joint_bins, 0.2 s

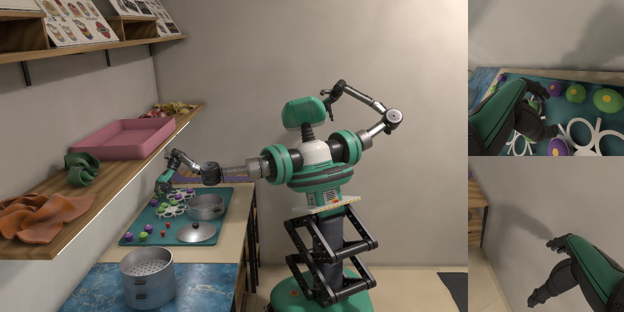R joints 46 110 19 117 111 -87 32, 418 -325 344, 1 0 -100, 100 0 1, 96, tips 15 -12 123, 21 106 124, 4 106 125, -13 107 122, -28 104 102. L joints 97 74 -73 69 48 -99 95, 518 662 67, 0 0 -100, 27 -96 1, 54, tips 15 -12 124, 24 -81 126, 7 -81 125, -10 -40 64, -22 -40 58. Torso joints 106. Base. Camera -1439 1052 885, 88 -36 -31, -41 -91 -8

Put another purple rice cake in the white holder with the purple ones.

128 129 129 127 129 127 128 255 128 128 128 128 128 128 128 128 128 128 128 128 128 128 128 147 117 109 89 129 146 108 150 128 129 128 128 127 128 128 127 128 128 128 129 128 128 128 127 128 128 128
